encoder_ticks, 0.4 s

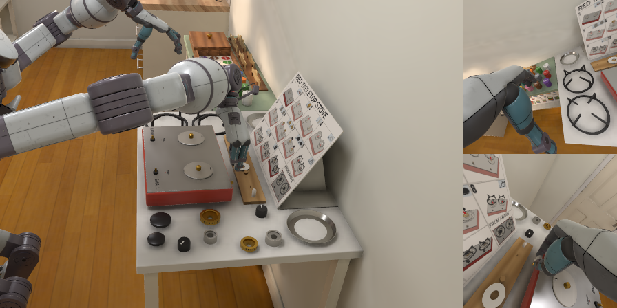R joints 151 16 -118 78 -86 105 -40, 852 -98 96, 1 -1 -100, 5 -100 1, 0, tips 21 45 153, 24 71 155, 9 54 80. L joints 129 76 -59 120 73 -100 57, 643 415 243, 1 0 -100, -94 -34 -1, 119, tips 22 29 142, 30 -145 144, 6 -145 145. Torso joints 267. Base. Camera 576 -1195 843, 19 82 -53, 98 -18 8
3768,2225,710,2932,1068,3246,1591,0,21,45,153,24,71,155,9,54,80,3515,2908,1377,3419,2883,906,2701,119,22,29,142,30,-145,144,6,-145,145,267,0,0,2048

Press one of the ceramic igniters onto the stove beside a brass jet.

3836,2326,733,3187,961,3125,1409,0,23,54,150,26,61,152,9,56,79,3514,2908,1376,3419,2882,907,2701,119,22,30,142,30,-145,144,6,-146,145,268,0,0,2048
